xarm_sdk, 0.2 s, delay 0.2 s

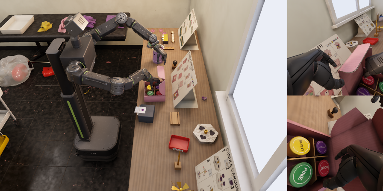R 611 -17 112, 21 -21 -95, 71 70 0, 40, tips 13 3 105, 13 75 106, 5 36 62, -9 34 56, -18 33 50. L 654 115 256, -3 -42 -91, -87 46 -18, 23, tips 12 -15 104, 12 -64 106, 5 -37 63, -8 -33 55, -18 -33 50. Base. Camera 642 -1323 1316, -7 71 -70, 100 6 -4
right.set_servo_cartesian([611.3, -17.1, 111.5, 179.9, 17.4, 134.5])
right.set_gripper_position(427)
right.move_thumb(12.7, 2.9, 104.6)
right.move_index(12.8, 75.5, 105.7)
right.move_middle(5.4, 36.5, 62.5)
right.move_ring(-8.6, 33.5, 55.7)
right.move_little(-18.2, 33.2, 49.9)
left.set_servo_cartesian([654.4, 114.9, 255.8, -168.8, -22.4, -122.0])
left.set_gripper_position(243)
left.move_thumb(12.1, -14.9, 104.4)
left.move_index(12.2, -64.3, 105.8)
left.move_middle(5.3, -36.8, 62.7)
left.move_ring(-7.9, -33.5, 55.0)
left.move_little(-17.7, -32.8, 49.9)
base.move(0.0, 0.0, 0.0)

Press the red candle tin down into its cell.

right.set_servo_cartesian([626.5, -15.8, 100.6, 180.3, 19.5, 135.2])
right.set_gripper_position(425)
right.move_index(12.8, 75.6, 105.7)
right.move_middle(5.4, 35.8, 62.5)
right.move_ring(-8.6, 33.5, 55.6)
right.move_little(-18.0, 33.2, 50.0)
left.set_servo_cartesian([654.1, 114.6, 255.8, -168.8, -22.4, -122.0])
left.set_gripper_position(238)
left.move_thumb(12.2, -15.0, 104.4)
left.move_index(12.1, -64.3, 105.8)
left.move_ring(-8.0, -33.5, 55.2)
left.move_little(-17.7, -32.8, 50.2)
